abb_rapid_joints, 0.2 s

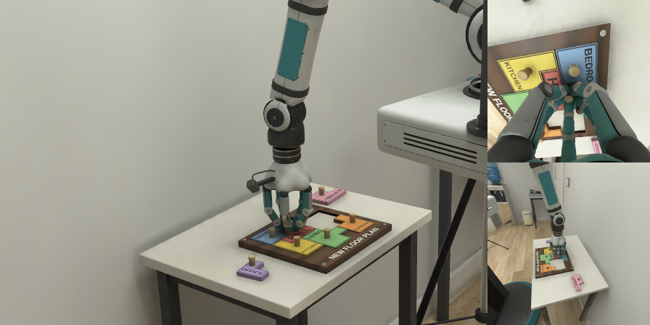R joints -19 52 112 0 16 70, 489 149 35, 0 0 -100, 63 -78 0, 8, tips 0 -12 146, 12 -4 146, 7 10 146, -7 10 146, -11 -4 146. Torso joints 812. Base. Camera -769 1165 752, 77 -55 -33, -60 -80 -6
MoveAbsJ [-19.1,52.0,111.9,0.1,15.9,69.9], vmax, fine, tool0;
g_MoveTo 7.8;
Set_thumb [0.0,-12.1,146.2];
Set_index [11.7,-3.8,145.9];
Set_middle [7.1,9.6,146.3];
Set_ring [-6.8,9.6,146.2];
Set_little [-11.2,-3.8,146.4];
Set_torso [811.8];
Set_base [0.0,0.0,0.0];

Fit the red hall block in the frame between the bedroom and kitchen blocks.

MoveAbsJ [-19.1,52.1,111.9,0.2,15.9,69.9], vmax, fine, tool0;
g_MoveTo 0.0;
Set_thumb [0.0,-10.1,145.2];
Set_index [9.7,-3.7,144.9];
Set_middle [6.1,7.6,145.3];
Set_ring [-5.8,7.6,145.2];
Set_little [-9.2,-2.7,145.4];
Set_base [-0.1,0.0,0.0];
